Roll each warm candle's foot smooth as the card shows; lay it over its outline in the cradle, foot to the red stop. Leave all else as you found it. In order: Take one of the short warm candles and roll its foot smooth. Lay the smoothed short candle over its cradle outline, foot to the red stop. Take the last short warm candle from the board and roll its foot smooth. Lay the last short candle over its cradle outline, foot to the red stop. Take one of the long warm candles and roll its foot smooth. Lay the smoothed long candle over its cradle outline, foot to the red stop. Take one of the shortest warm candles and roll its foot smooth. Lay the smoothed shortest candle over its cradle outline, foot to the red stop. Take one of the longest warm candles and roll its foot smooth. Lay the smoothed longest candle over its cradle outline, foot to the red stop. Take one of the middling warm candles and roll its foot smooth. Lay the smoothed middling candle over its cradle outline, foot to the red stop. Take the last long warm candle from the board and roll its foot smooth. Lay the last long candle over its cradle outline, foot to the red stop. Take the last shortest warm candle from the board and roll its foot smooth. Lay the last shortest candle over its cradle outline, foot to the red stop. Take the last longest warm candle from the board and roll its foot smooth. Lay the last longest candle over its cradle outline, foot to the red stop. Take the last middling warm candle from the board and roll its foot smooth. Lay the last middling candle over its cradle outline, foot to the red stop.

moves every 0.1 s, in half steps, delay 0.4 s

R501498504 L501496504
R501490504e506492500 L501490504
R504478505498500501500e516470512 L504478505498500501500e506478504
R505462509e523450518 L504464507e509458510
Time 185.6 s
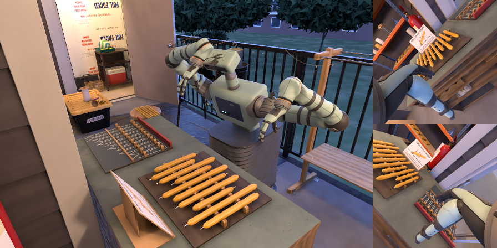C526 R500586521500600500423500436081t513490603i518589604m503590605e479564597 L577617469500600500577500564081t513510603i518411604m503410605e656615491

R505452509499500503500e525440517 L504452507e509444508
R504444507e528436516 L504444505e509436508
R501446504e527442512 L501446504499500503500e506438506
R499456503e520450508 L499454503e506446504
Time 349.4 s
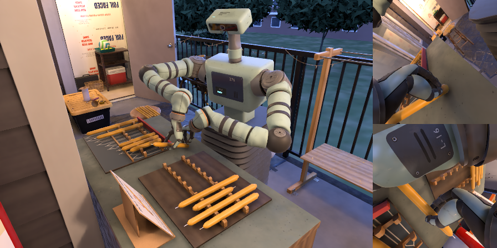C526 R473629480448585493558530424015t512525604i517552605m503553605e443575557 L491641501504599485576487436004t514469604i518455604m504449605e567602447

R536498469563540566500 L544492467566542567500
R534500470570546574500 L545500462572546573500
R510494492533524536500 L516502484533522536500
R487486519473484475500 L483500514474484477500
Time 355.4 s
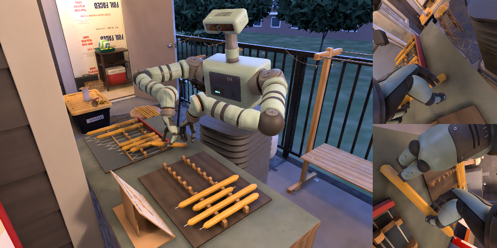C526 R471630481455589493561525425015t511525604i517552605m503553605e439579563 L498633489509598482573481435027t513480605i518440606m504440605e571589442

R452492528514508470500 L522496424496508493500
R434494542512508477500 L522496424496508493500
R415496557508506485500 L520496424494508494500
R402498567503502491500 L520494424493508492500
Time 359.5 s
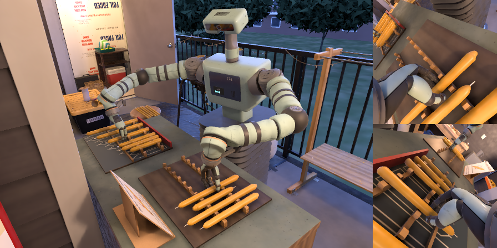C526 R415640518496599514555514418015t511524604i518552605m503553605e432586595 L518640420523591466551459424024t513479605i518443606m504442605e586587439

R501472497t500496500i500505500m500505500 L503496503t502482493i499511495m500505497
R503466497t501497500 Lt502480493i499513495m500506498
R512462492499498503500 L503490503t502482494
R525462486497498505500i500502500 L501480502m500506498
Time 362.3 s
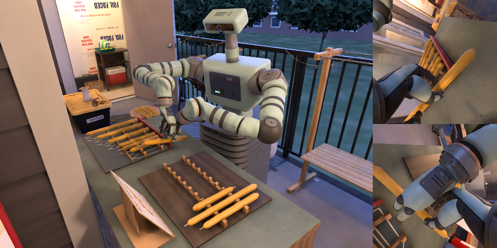C526 R472617478456590497562528426028t512519604i518560605m504559606e441571559 L477629487469593478571507430015t512475604i517448605m503447605e569600445

hold
R499496504
L501496502
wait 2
R499508498506502504500t501499500i500501500m500501500
R497520497513502508500
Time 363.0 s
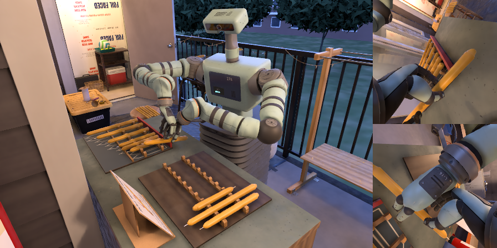C526 R471617478456590497562527426028t512519604i518560605m504559606e441571559 L477629487469593479571507430015t512475604i517448605m503447605e569600445

R495524497511502509500
R492522501506502506500
R492514502
R495508504
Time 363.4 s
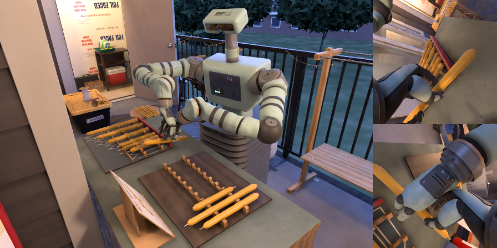C526 R471619477454589502560533427029t513519604i518560605m504560606e443571557 L477628487469593478571507430015t512475604i517448605m503447605e569600445

R499502503500500500500
R501498502
hold
hold
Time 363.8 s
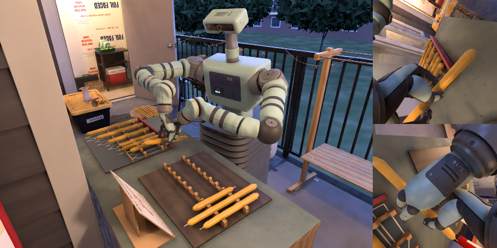C526 R469624477451587505558537428030t513518604i518560605m504560606e443573556 L477628487469593479571507430015t512475604i517448605m503447605e569600445

R501498502t500506500i500495500m500494500
R499498503t500510500i500490500
Rt500505500i500492500m500494499
Rt500504500i500495500m500494500
Rt500504499i500498499m500498499
Rt501513496i499493497m500497498
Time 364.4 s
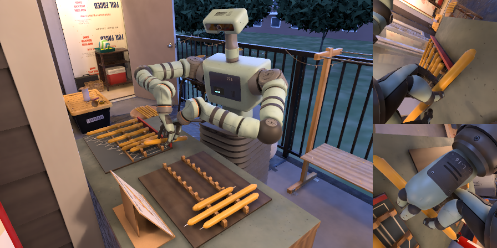C526 R469624477451587505559537428024t513521605i518558605m504557606e443573556 L477628486469593479571507430015t512475604i517448605m503447605e569600445

Rt502520493i499489496m500495497
Rt502520493i499488496
Ri500487496m500493498
hold
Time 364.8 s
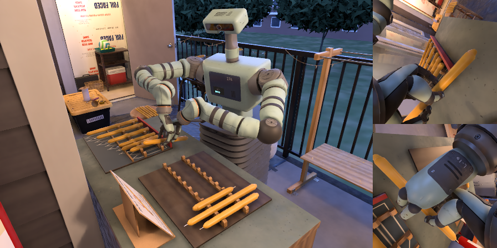C526 R469624477451587505559537428017t513524605i518553605m504554606e443573556 L477628487469593479571507430015t512475604i517448605m503447605e569600445

Lt501486495i500509497m500505498
L503498503t500495499i500503499m500502499
R501498504 L504498505t500501500i500499500m500499500
R499496504496500501500 L509492510499498496500t500501500i500499500
R495494504492498501500 L516488518499498492500t500502500i500498500m500498500
R493492504486498502500 L523488531503496484500t500502500i500498500m500498500
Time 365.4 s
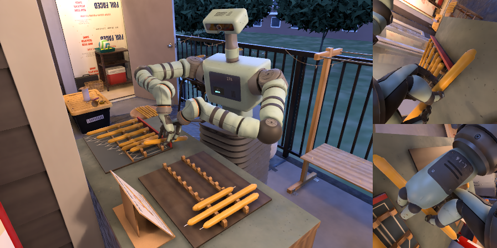C526 R469624477451587505559537428015t513526604i519553605m504553605e443573556 L477629487469593478571507430016t512475604i517447605m503447605e569600445

R494492506482498502500 L529490539504494480500t500504500i500496500m500496500e479482500
R498498507484496501500 L532502540503494476500t501503500i500496500m500496500
R506508506488498502500 L530518541504494473500t501503500
R511514507 L530526541507492475500i500498500
